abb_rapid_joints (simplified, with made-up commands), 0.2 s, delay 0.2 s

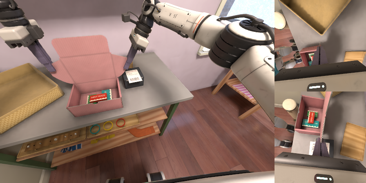R joints 100 8 -92 41 -60 84 -63, 603 -1 150, -4 45 -89, 99 12 1, 2. L joints 118 39 -111 64 -69 96 -62, 562 327 190, 2 -2 -100, 99 10 1, 2. Torso joints 288. Base. Camera 149 -9 437, 68 -8 -73, -11 -99 0
T_ROB_R: MoveAbsJ [99.6,8.1,-91.7,41.4,-59.8,83.9,-63.1], v10, fine, tool0;
T_ROB_R: g_MoveTo 2.0;
T_ROB_L: MoveAbsJ [118.0,39.3,-111.0,63.6,-69.2,96.1,-62.3], v10, fine, tool0;
T_ROB_L: g_MoveTo 1.9;
Set_torso [287.7];
Set_base [0.0,0.0,0.0];

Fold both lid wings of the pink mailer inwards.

T_ROB_R: MoveAbsJ [101.2,12.3,-94.4,50.7,-59.1,78.6,-54.1], v200, fine, tool0;
T_ROB_R: g_MoveTo 0.4;
T_ROB_L: MoveAbsJ [118.7,40.1,-111.4,65.7,-69.0,95.8,-55.7], v50, fine, tool0;
T_ROB_L: g_MoveTo 0.5;
